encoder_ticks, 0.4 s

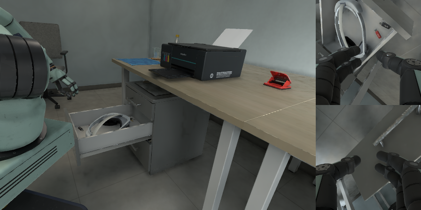R joints -63 94 -15 98 -86 44 122, 464 74 99, 54 -39 -74, 83 12 54, 32, tips 0 -28 176, 15 27 178, -15 26 178. L joints 5 62 -12 73 22 51 -146, 744 187 256, 16 -52 -84, 14 85 -50, 32, tips 0 28 177, 15 -26 178, -15 -27 178. Torso joints 294. Camera -209 -575 673, 91 18 -38, 22 -97 7
1326,3113,1882,3161,1073,2550,3432,32,0,-28,176,15,27,178,-15,26,178,2108,2750,1913,2877,2293,2630,386,32,0,28,177,15,-26,178,-15,-27,178,294

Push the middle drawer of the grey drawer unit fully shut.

1330,3114,1873,3165,1064,2541,3440,31,0,-28,176,15,27,178,-15,26,178,2108,2750,1913,2877,2293,2630,387,33,0,28,177,15,-26,178,-15,-27,178,294
